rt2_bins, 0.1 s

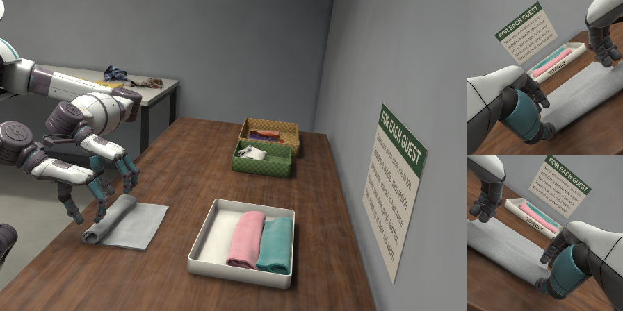R 699 -298 861, 32 -1 -95, 95 4 32, 32, tips 21 32 153, 29 84 155, 6 84 154. L 706 -118 860, 32 -2 -95, -94 10 -32, 32, tips 21 -32 153, 30 -85 155, 6 -84 154. Base. Camera 1151 -1237 1402, -10 94 -33, 99 14 9

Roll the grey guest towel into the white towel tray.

0 128 128 124 128 128 128 185 128 128 128 128 128 128 128 128 128 128 128 124 128 128 128 185 128 128 128 128 128 128 128 128 128 128 128 128
